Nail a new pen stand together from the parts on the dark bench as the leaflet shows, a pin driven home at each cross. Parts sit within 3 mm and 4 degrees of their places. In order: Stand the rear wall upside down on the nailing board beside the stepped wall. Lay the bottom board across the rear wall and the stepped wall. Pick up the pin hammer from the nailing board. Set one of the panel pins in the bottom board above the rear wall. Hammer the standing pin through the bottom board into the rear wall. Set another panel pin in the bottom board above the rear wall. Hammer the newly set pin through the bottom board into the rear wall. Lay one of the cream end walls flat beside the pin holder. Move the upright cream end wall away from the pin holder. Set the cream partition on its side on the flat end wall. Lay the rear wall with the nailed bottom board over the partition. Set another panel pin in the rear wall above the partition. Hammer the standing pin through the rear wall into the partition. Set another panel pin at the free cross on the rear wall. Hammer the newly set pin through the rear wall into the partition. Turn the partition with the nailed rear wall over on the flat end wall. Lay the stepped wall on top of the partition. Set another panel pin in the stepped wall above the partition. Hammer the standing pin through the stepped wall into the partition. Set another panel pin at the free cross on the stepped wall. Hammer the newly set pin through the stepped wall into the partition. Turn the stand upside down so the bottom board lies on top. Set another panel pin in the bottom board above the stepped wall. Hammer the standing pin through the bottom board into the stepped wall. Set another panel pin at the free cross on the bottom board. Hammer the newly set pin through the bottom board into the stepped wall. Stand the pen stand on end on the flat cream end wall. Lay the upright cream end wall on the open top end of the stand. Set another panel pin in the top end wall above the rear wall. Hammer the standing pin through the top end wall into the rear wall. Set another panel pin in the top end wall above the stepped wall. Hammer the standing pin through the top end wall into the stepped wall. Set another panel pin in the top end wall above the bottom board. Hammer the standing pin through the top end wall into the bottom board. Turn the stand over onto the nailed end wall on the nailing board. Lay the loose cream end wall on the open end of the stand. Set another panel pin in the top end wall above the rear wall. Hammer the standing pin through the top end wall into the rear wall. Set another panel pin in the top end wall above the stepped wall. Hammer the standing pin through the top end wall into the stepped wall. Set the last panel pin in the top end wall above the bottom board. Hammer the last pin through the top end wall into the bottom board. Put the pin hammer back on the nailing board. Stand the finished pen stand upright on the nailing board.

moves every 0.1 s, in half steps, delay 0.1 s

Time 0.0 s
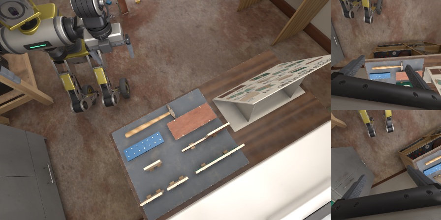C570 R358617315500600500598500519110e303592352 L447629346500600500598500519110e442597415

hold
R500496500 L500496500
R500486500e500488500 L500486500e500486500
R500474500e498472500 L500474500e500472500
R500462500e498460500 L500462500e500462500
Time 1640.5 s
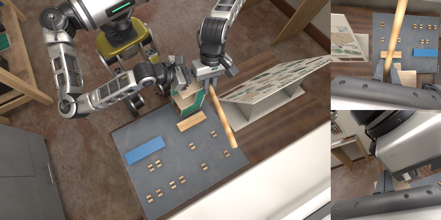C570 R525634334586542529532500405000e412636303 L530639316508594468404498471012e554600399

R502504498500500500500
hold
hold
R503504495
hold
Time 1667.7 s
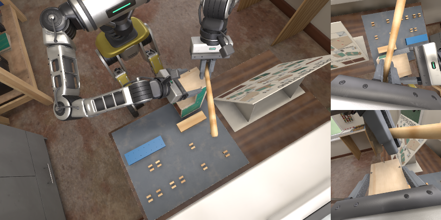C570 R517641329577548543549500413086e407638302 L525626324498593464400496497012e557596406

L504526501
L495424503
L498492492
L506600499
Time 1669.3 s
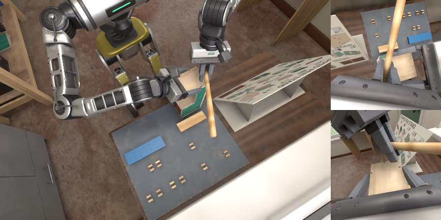C570 R517641329577548543549499413086e407638302 L526631325498593464400497496012e558600407

L506604499
L504538501
L495418503
L501488494
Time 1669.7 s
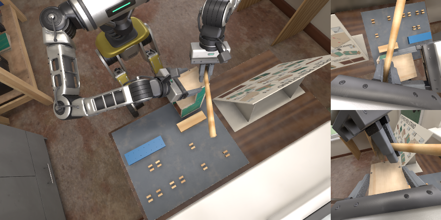C570 R517641329577548543549499413086e407638302 L526632325498593464400497496012e558600407

L506604501
L504536501
L493402504e486448493
L491388496e485444495
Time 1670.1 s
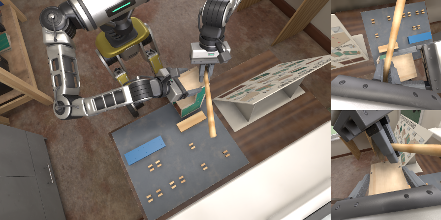C570 R517641329577548543549499413086e407638302 L526632325498593464400497496012e558600407

L493442504
hold
hold
hold
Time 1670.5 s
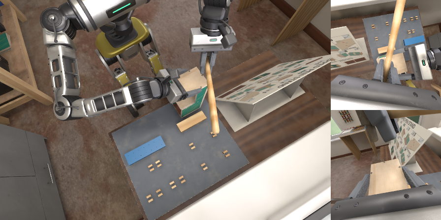C570 R517641329577547543549500413086e407638302 L525620325498593464400497497012e556593406

L510600498498500500500
L516670497
L506552501
L491418506
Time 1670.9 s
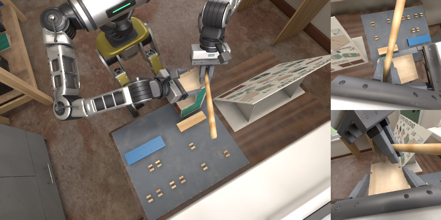C570 R517641329577548543549499413086e407638302 L526635325498593463400496496012e558601408

L499488494
L506606501e513544514
L506538501e506512507
L495420503e488456490
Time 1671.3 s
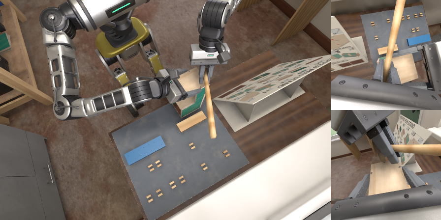C570 R517641329577548543549499413086e407638302 L526636325498593463400497496012e558601408

L498490492e501496504
L506604501
L507536503
L495404503
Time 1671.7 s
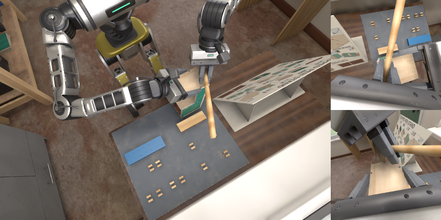C570 R517641330577548543549499413086e407638302 L526636325498593463400497496012e558601408

L491386494
L491440504
L500492502
hold
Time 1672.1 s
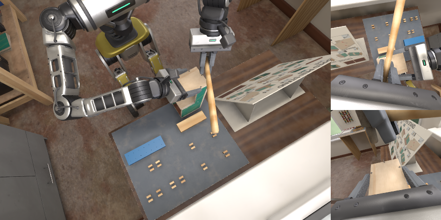C570 R517641329577547543549500413086e407638302 L525621325498593463400497497012e556594406

hold
L507602496498500498500
L513670495
L506550501e509518513
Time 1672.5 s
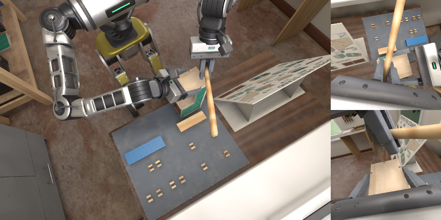C570 R517641329577547543549499413086e407638302 L526635324499593462400498497012e557598407

L493418506502502500500
L499488494
L506608501
L506538501
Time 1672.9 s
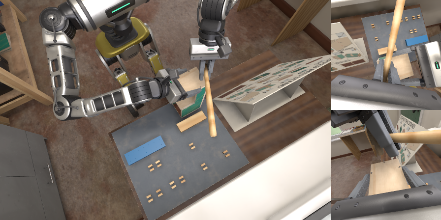C570 R517641329577547543549499413086e407638302 L525635324499592462400498497012e558598407

L495402503
L491384494
L491440504
hold
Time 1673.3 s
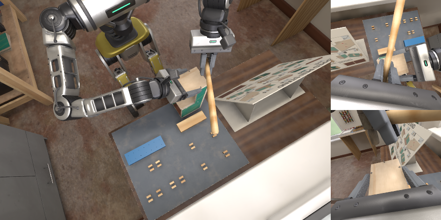C570 R517641329577547543549500413086e407638302 L524621325499592462400498497012e556595406

hold
hold
hold
L511604496e515542515
L515674495498500500500
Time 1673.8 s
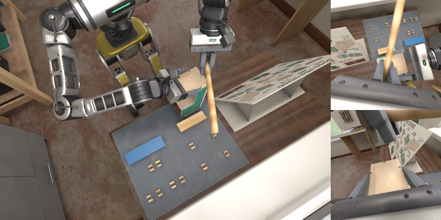C570 R517641329577547543549500413086e407638302 L525621325499592462400498497012e556595406

L506548501
L493412506
L498488492
L506612499
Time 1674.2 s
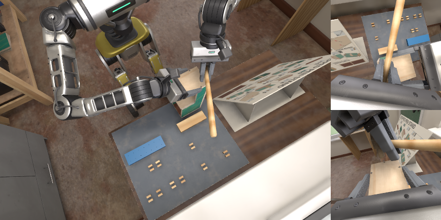C570 R517641329577547543549500413086e407638302 L526629324499592461400497497012e558598408

L507538503e503510504
L495414505
L498488492
L506612499
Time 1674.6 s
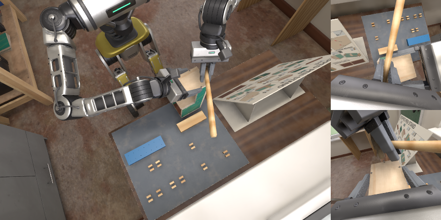C570 R517641329577547543549500413086e407638302 L526629324499592461400497497012e558598408

L506538501
L493396506
L489378496
L491438504
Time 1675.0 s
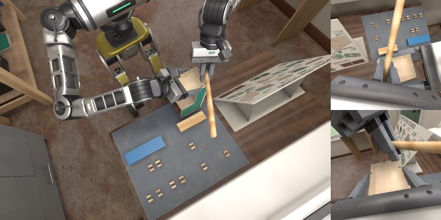C570 R517641329577547543549500413086e407638302 L526628324498592461400497497012e558598407

hold
hold
hold
hold
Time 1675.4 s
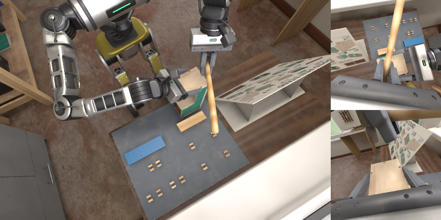C570 R517641329577547543549500413086e407638302 L525621324499592461400497497012e556595406

L511608496498500498500e515544515
L515680495e523576524
L506552499
L493412504
